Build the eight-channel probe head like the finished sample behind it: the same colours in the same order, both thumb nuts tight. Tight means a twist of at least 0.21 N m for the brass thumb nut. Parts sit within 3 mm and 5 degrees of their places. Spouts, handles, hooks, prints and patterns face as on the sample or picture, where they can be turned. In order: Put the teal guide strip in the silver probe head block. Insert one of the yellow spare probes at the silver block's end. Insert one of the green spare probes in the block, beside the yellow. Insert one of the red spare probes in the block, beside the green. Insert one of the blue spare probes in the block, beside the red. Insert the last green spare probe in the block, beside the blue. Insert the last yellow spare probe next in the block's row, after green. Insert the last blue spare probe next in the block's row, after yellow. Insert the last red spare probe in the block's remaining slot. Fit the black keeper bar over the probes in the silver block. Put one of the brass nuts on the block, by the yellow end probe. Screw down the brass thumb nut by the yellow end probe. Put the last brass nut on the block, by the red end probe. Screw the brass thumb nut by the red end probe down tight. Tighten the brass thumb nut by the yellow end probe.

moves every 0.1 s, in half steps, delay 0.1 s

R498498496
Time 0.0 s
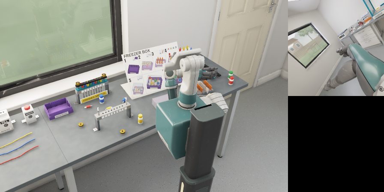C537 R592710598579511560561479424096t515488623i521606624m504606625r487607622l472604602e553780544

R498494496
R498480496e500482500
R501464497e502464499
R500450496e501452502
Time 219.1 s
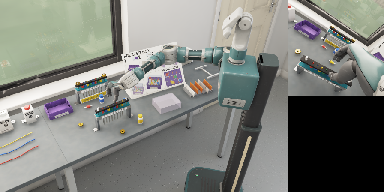C537 R458743569480598501445488583040t515519624i524574626m506574626r490540566l479539560e538697610

R513500507e501492511 B505505501
R514498511501502502500e503494514 B505505501
R517498511 B506506502
R523498513 B507507502
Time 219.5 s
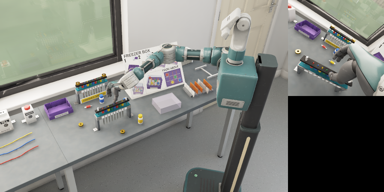C537 R458744569479598501445487583040t515519624i524574626m506574626r490540566l479539560e536697611

R523500515 B508508502
R523500515 B509509502
R524500517 B510509502
R525498518500502500500 B510510503
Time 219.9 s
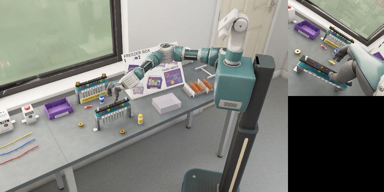C537 R459743569479598501445487582040t515519624i524574626m506574626r490540566l479539560e533697614

R528500519 B510510503
R531500520 B511511503
R532500519 B512511503
R530498523501502497500 B512512503
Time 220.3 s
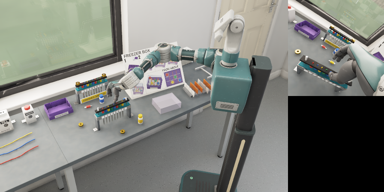C537 R459744569479598501445487582040t515519624i524574626m506574626r490540566l479539560e530698616

R531498525e513492529 B512512503
R534498523500502500500 B512513503
R535500525 B512513503
R533500524 B512513503
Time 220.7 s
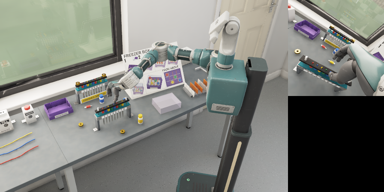C537 R459744569479598501445487583040t515519624i524574626m506574626r490540566l479539560e527697618

R533500524 B513512503
R534500523 B513512504
R533500524500502500500 B513512504
R532498522 B512512503
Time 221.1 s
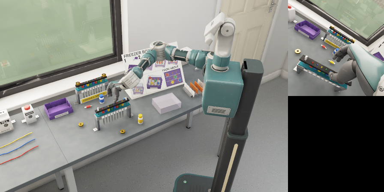C537 R459744569479598501444487582040t515519624i524574626m506574626r490540566l479539560e524698620

R533498521 B512512503
R532498522502502499500 B511512503
R529498521 B511511503
R528500519 B511511503
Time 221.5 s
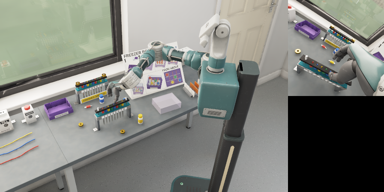C537 R459744568479598502445487583040t515519624i524574626m506574626r490540566l479539560e521698621

R528500519e519496524 B510510503
R524500517499502498500e518496522 B509510502
R523498515e516498519 B509509502
R523500515e517502520 B509508502
